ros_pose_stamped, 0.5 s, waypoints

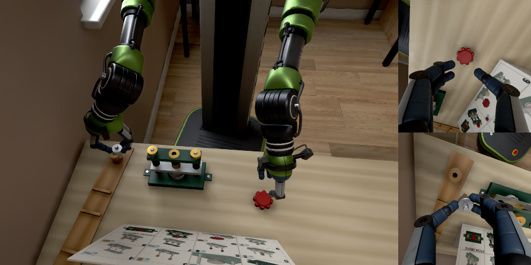R 527 -181 881, 0 0 -100, -56 83 0, 19, tips 0 -19 145, 12 17 147, -12 18 146. L 498 249 860, 0 0 -100, 88 48 0, 35, tips 0 26 145, 12 -26 147, -12 -26 147. Base. Camera 869 190 1542, -56 -20 -80, -31 95 -2
right_pose: {position: {x: 0.5270, y: -0.1813, z: 0.8809}, orientation: {x: 0.292, y: -0.957, z: 0.000, w: 0.002}}
right_gripper: {position: 0.0192}
right_thumb: {thumb_x: 0.0000, thumb_y: -0.0187, thumb_z: 0.1449}
right_index: {index_x: 0.0115, index_y: 0.0169, index_z: 0.1466}
right_middle: {middle_x: -0.0115, middle_y: 0.0184, middle_z: 0.1464}
left_pose: {position: {x: 0.4978, y: 0.2487, z: 0.8597}, orientation: {x: 0.512, y: 0.859, z: 0.000, w: 0.000}}
left_gripper: {position: 0.0349}
left_thumb: {thumb_x: 0.0000, thumb_y: 0.0263, thumb_z: 0.1451}
left_index: {index_x: 0.0115, index_y: -0.0255, index_z: 0.1467}
left_middle: {middle_x: -0.0115, middle_y: -0.0259, middle_z: 0.1467}
base: {forward: 0.0000, left: 0.0000, turn_left: 0.000}

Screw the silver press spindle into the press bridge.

right_pose: {position: {x: 0.5323, y: -0.0611, z: 0.9350}, orientation: {x: 0.463, y: -0.886, z: -0.001, w: 0.001}}
right_gripper: {position: 0.0042}
right_thumb: {thumb_x: 0.0000, thumb_y: -0.0043, thumb_z: 0.1395}
right_index: {index_x: 0.0115, index_y: 0.0047, index_z: 0.1421}
right_middle: {middle_x: -0.0115, middle_y: 0.0062, middle_z: 0.1420}
left_pose: {position: {x: 0.4986, y: 0.2491, z: 0.8592}, orientation: {x: 0.512, y: 0.859, z: 0.000, w: 0.000}}
left_gripper: {position: 0.0353}
left_thumb: {thumb_x: 0.0000, thumb_y: 0.0264, thumb_z: 0.1451}
left_index: {index_x: 0.0115, index_y: -0.0253, index_z: 0.1467}
left_middle: {middle_x: -0.0115, middle_y: -0.0264, middle_z: 0.1465}
base: {forward: 0.0001, left: 0.0000, turn_left: 0.000}
